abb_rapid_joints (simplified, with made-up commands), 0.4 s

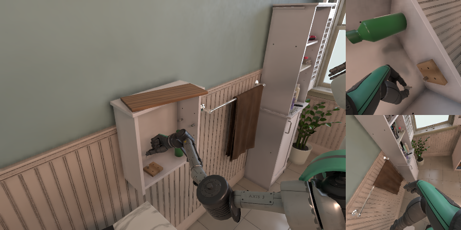R joints 88 142 -41 127 111 -78 105, 245 -481 431, 74 36 -57, 11 -90 -41, 96, tips 15 -12 123, 21 106 124, 4 106 125, -13 107 122, -28 104 102. L joints 65 23 -64 64 9 -56 -23, 729 219 94, 51 75 -42, -71 64 29, 0, tips 15 -36 124, 16 -59 126, 7 -44 64, -10 -42 57, -22 -41 52. Torso joints 325. Camera 46 685 704, 66 -60 -45, -68 -73 -2
T_ROB_R: MoveAbsJ [87.7,142.0,-41.3,127.5,111.5,-78.1,105.4], v10, fine, tool0;
T_ROB_R: g_MoveTo 96.0;
T_ROB_R: Set_thumb [14.9,-12.0,123.1];
T_ROB_R: Set_index [21.1,105.6,124.2];
T_ROB_R: Set_middle [3.9,106.3,125.3];
T_ROB_R: Set_ring [-12.5,106.7,121.6];
T_ROB_R: Set_little [-28.1,104.4,102.2];
T_ROB_L: MoveAbsJ [65.3,22.7,-64.1,63.5,9.4,-56.1,-23.2], v10, fine, tool0;
T_ROB_L: g_MoveTo 0.1;
T_ROB_L: Set_thumb [15.3,-36.1,124.3];
T_ROB_L: Set_index [15.6,-58.5,126.2];
T_ROB_L: Set_middle [6.6,-44.0,64.2];
T_ROB_L: Set_ring [-9.8,-42.3,57.2];
T_ROB_L: Set_little [-21.9,-41.3,52.0];
Set_torso [325.3];

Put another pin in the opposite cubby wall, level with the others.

T_ROB_L: MoveAbsJ [68.1,17.6,-72.3,56.6,-7.2,-63.0,-23.6], v100, fine, tool0;
T_ROB_L: g_MoveTo 0.0;
T_ROB_L: Set_thumb [16.0,-44.0,122.0];
T_ROB_L: Set_index [16.7,-50.0,123.7];
T_ROB_L: Set_middle [6.5,-44.1,64.2];
T_ROB_L: Set_ring [-9.8,-42.5,57.2];
T_ROB_L: Set_little [-21.6,-41.3,52.0];
